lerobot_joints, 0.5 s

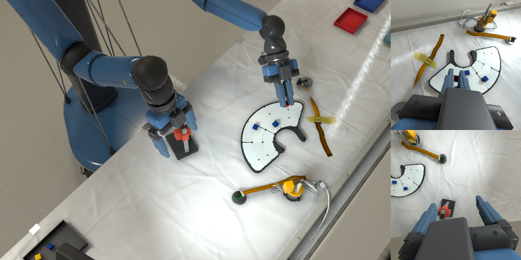R joints -4 29 94 -1 -109 3, 630 -184 195, 26 0 -97, 0 -100 0, 94. L joints 4 29 61 30 -55 -45, 739 168 72, 61 -37 -71, -52 -85 0, 14. Torso joints 652. Camera 1048 -535 1099, -38 37 -85, 75 66 -4
{"right_j1.pos": -3.6, "right_j2.pos": 29.0, "right_j3.pos": 94.5, "right_j4.pos": -0.8, "right_j5.pos": -108.5, "right_j6.pos": 3.3, "right_grip.pos": 100, "left_j1.pos": 3.7, "left_j2.pos": 28.9, "left_j3.pos": 61.2, "left_j4.pos": 29.7, "left_j5.pos": -54.6, "left_j6.pos": -44.8, "left_grip.pos": 15, "t1.pos": 651.6}

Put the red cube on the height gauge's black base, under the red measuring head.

{"right_j1.pos": -3.6, "right_j2.pos": 28.9, "right_j3.pos": 94.6, "right_j4.pos": -0.8, "right_j5.pos": -108.6, "right_j6.pos": 3.2, "right_grip.pos": 100, "left_j1.pos": 2.8, "left_j2.pos": 27.0, "left_j3.pos": 66.0, "left_j4.pos": 28.3, "left_j5.pos": -56.7, "left_j6.pos": -42.2, "left_grip.pos": 0, "t1.pos": 651.5}
